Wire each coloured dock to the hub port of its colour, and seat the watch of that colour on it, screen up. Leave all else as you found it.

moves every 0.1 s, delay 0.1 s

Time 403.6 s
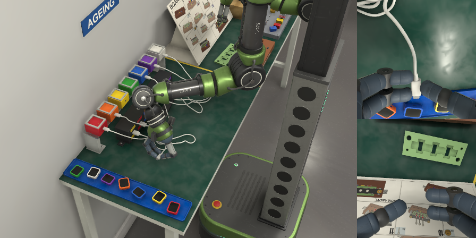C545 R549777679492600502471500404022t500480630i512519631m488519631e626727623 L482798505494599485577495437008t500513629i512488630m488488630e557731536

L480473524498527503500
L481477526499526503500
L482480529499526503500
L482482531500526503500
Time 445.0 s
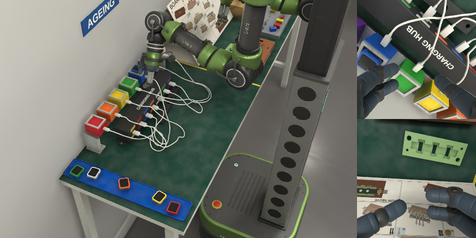C545 R549778679492600502471500404022t500480630i512519631m488519631e626727623 L468776574465592516527526407046t500532646i512469647m488469647e555731534

L498504468517457504500
L497503470517457502500
L497504472517456501500
L497503474517456499500
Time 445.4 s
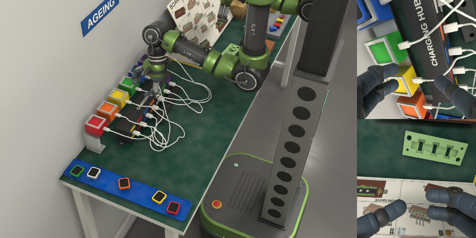C545 R549778679492600502471500404022t500480630i512519631m488519631e626727623 L466777564454588514565544438046t500532646i512469647m488469647e559731533

L497503475517456498500
L497503475516456497500
L497503475516456495500
L496503475515456494500
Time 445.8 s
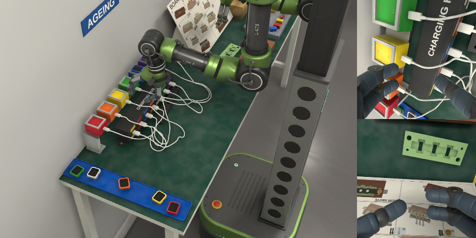C545 R549778679492600502471500404022t500480630i512519631m488519631e626727623 L465778555451587506586550487046t500532646i512469647m488469647e560731534

L496502474515456493500
L496502474514457491500
L495502473514457490500
L495503473513457488500
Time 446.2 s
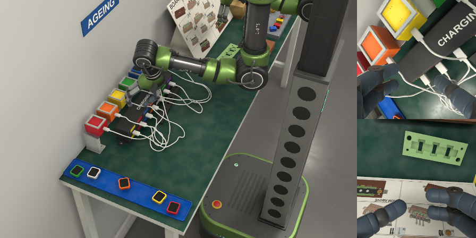C545 R549778679492600502471500404022t500480630i512519631m488519631e626727623 L463779547458591498583540539046t500532646i512469647m488469647e557731535

L495503472512457487500
L494503470511457485500
L494503468511458483500
L493503465510458481500
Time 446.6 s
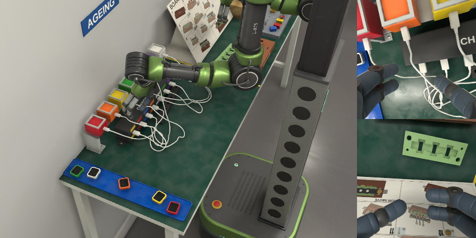C545 R549778679492600502471500404022t500480630i512519631m488519631e626727623 L462781537475597494558520579046t500532646i512469647m488469647e550731535

L493504464508459480500
L493504463507459481500
L494504462505458483500
L495504463504456489500
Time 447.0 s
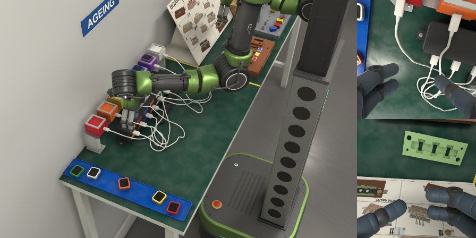C545 R549778679492600502471500404022t500480630i512519631m488519631e626727623 L459782525499600498517502599046t500532646i512469647m488469647e539730532

L496504464502455495500
L497504465500454498500
L497503465500453500500
L496503465499453500500
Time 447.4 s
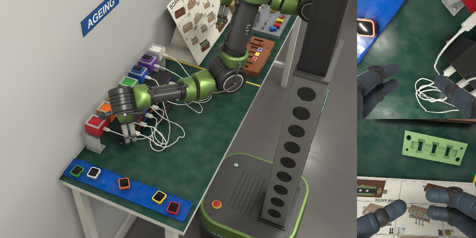C545 R549777678492600502471500404022t500480630i512519631m488519631e626727623 L458784513507600503465500594046t500532646i512469647m488469647e539730530

L495504464499453501500
L495504463499454501500
L495505462500454501500
L495507460500453500500
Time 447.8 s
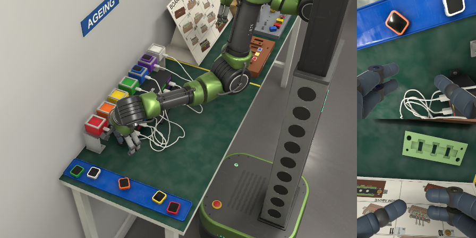C545 R549778679492600502471500404022t500480630i512519631m488519631e626727623 L455786499504600506418500557046t500532646i512469647m488469647e542730529

L495511460500453500500
L496521464499453500500
L497531471499455501500
L499538481499462501500
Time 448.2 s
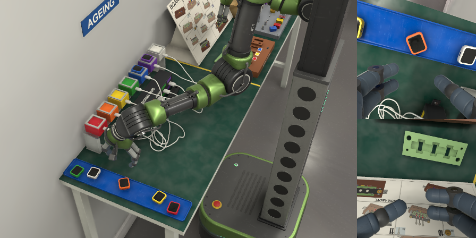C545 R549777678492600502471500404022t500480630i512519631m488519631e626727623 L454790488502600508401501512046t500532646i512469647m488469647e542730529

L500539491499471501500
L501528497499483500500
L501515500499492500500
hold
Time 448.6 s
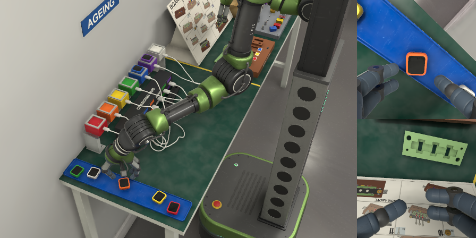C545 R549777678492600502471500404022t500480630i512519631m488519631e626727623 L453802485499600508402500481046t500532646i512469647m488469647e543730529

hold
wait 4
L501499501
hold
hold
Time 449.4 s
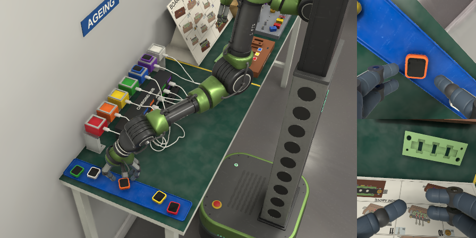C545 R549777678492600502471500404022t500480630i512519631m488519631e626727623 L453802485499600507402500480046t500532646i512469647m488469647e543730530

L501509502500499500500
L502518502
L502521502
L501518501
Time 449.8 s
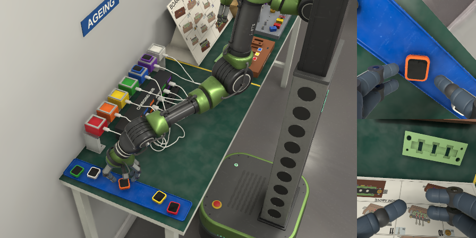C545 R549777678492600502471500404022t500480630i512519631m488519631e626727623 L453807485499600507402500479046t500532646i512469647m488469647e542730529

L501513501
L501509500
hold
L501501500
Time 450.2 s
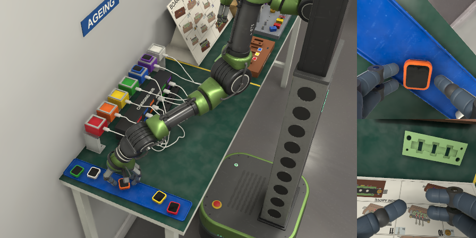C545 R549777678492600502471500404022t500480630i512519631m488519631e626727623 L453811485499600507402500479046t500532646i512469647m488469647e541730529

hold
Lt500496500i500505500m500504500
Lt500495500i500506500m500505500
Lt500495500m500505500
Lt500495500i500506500m500505500
Lt500495500i500506500m500505500
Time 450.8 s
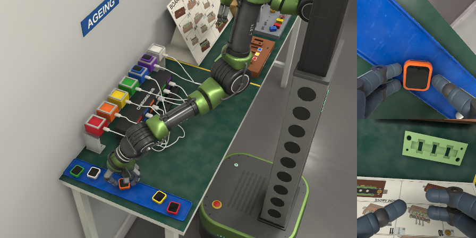C545 R549777678492600502471500404022t500480630i512519631m488519631e626727623 L453811485499600507402500479037t500528646i512474647m488474647e542730529

Lt500498500i500506500m500505500
Li500502499m500501499
Lt500495498i500504498m500503499
Lt500493498i500505498
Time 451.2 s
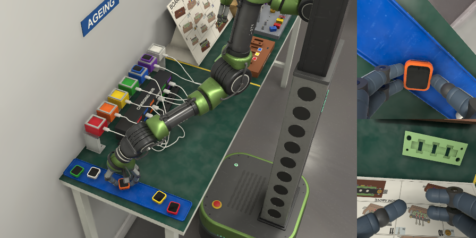C545 R549777678492600502471500404022t500480630i512519631m488519631e626727623 L453811485499600507402500479034t500527646i512476647m488476646e542730529

Lt500493498m500504499
hold
hold
L501495500
L501489501
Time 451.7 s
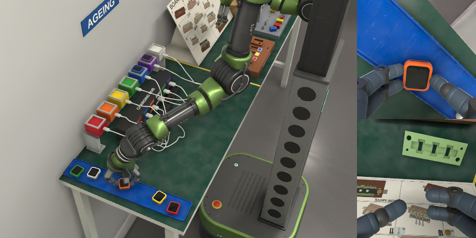C545 R549777678492600502471500404022t500480630i512519631m488519631e626727623 L453811485499600507402500479033t500526645i512476647m488476646e542730529

L501478501
L501468502500501501500
L501459504500507500500
L500456508500515500500
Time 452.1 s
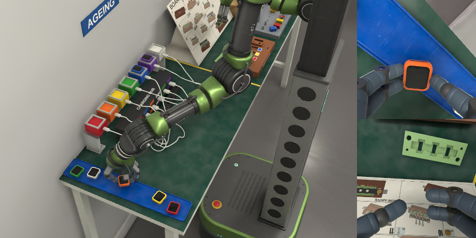C545 R549777678492600502471500404022t500480630i512519631m488519631e626727623 L453804486498600507402500479033t500526645i512476647m488476646e544731530

L499461513500527500500
L498470516501538500500
L497478518501544500500
L497482519501547500500
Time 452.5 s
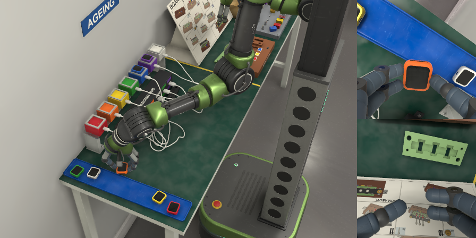C545 R549778679492600502471500404022t500480630i512519631m488519631e626727623 L453791490501600507401500511033t500526645i512476647m488476646e542730529

L497486520500547500500
L497488520500547500500
L497489520500547500500
L498490519501547500500
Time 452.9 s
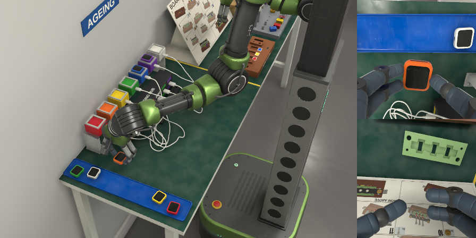C545 R549777678492600502471500404022t500480630i512519631m488519631e626727623 L452787497505600505425501566033t500526645i512476647m488476646e537729526

L498490519501547500500
L498491518501547500500
L498491518501547500500
L498491518500547501500
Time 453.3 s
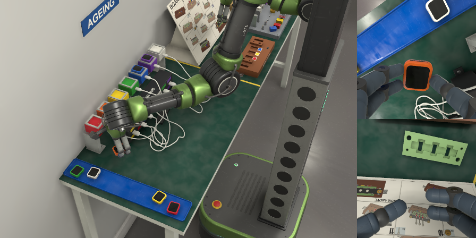C545 R549777678492600502471500404022t500480630i512519631m488519631e626727623 L451784503506600502464500593033t500526645i512476647m488476646e529728524

L499490519495544508500
L501490520491541516500
L502490520488538521500
L503491520486538521500
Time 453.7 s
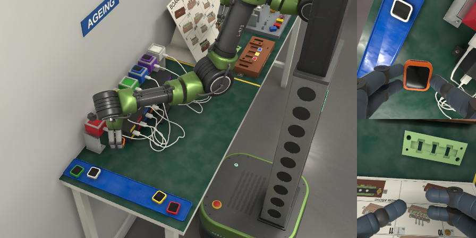C545 R549777678492600502471500404022t500480630i512519631m488519631e626727623 L450781509495600494513506599033t500526645i512476647m488476646e532728527

L502491518484539519500
L501492516483540517500
L500493515482541513500
L500494514482542511500
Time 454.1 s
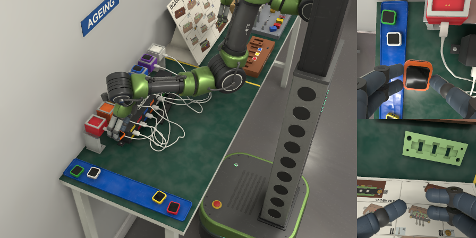C545 R549778679492600502471500404022t500480630i512519631m488519631e626727623 L449779514469594485551530581033t500526645i512476647m488476646e541730532

L500494513481542508500
L500494512481543505500
L501494512481543502500
L500494512481543500500
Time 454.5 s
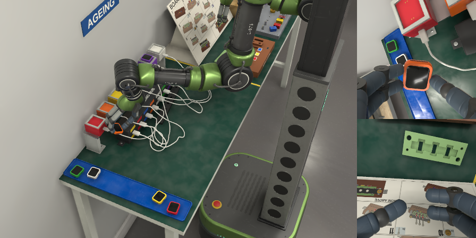C545 R549778679492600502471500404022t500480630i512519631m488519631e626727623 L448776519452586485580550533033t500526645i512476647m488476646e546731535

L500495512481543498500
L499494511481542496500
L498494512481542493500
L498494512481542491500
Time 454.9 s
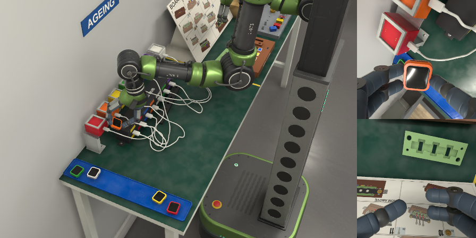C545 R549778679492600502471500404022t500480630i512519631m488519631e626727623 L448775522449585490586550487033t500526645i512476647m488476646e547731535

L497494513482542488500
L496494514483541486500
L495493516484541483500
L494494517486540481500
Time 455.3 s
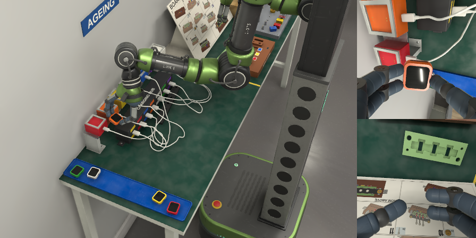C545 R549778679492600502471500404022t500480630i512519631m488519631e626727623 L446773528459591496570528434033t500526645i512476647m488476646e542731536

L492494519488540479500
L490495520490539477500
L488496522493540478500
L487497522495540480500
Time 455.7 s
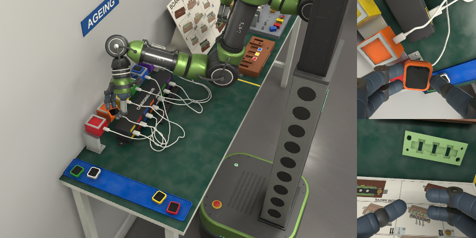C545 R549778679492600502471500404022t500480630i512519631m488519631e626727623 L444772533479598497541506409033t500526645i512476647m488476646e531729539

L488499522497543487500
L488500522498545493500
L488502523499546498500
L487505523500544500500
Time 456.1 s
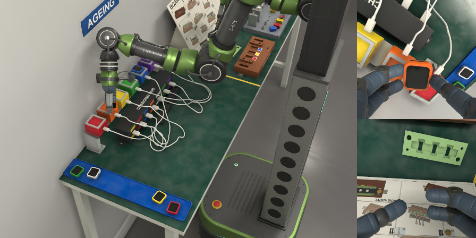C545 R549778679492600502471500404022t500480630i512519631m488519631e626726622 L440772541494600500493499400033t500526645i512476647m488476646e529728541

L488512522500533501500
L489517518
L493514512
L496508507501502500500
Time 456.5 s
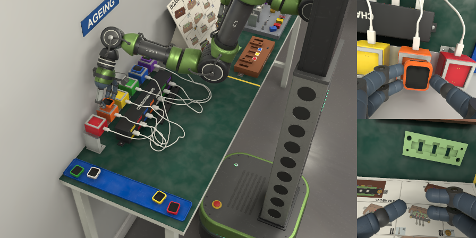C545 R549778679492600502471500404022t500480630i512519631m488519631e626727623 L435776548494600502459499409033t500526645i512476647m488476646e529728542

hold
hold
L502499499
hold
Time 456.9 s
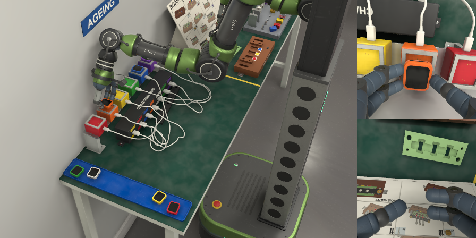C545 R549778679492600502471500404022t500480630i512519631m488519631e626726622 L435777549494600502458500409033t500526645i512476647m488476646e529728542

hold
L501503499
L501506499500500501500
L501508499
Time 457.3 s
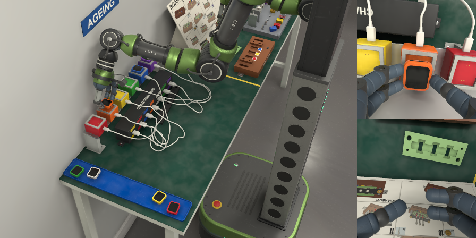C545 R549778679492600502471500404022t500480630i512519631m488519631e626727623 L435778549494600502458500409033t500526645i512476647m488476646e529728542

L501507499
L501505499
L501504499t500496499i500504499m500503499
Lt500498500i500501500m500501500
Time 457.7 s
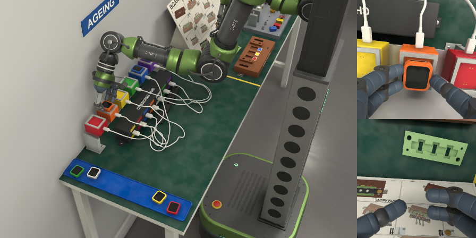C545 R549778679492600502471500404022t500480630i512519631m488519631e626726622 L435780549493600502458499409033t500526645i512476647m488476646e529728542

Lt500501500i500499500m500499500
L501501500t500502500i500498500m500498500
Lt500503500i500496500m500496500
Lt500504500i500494501m500495500
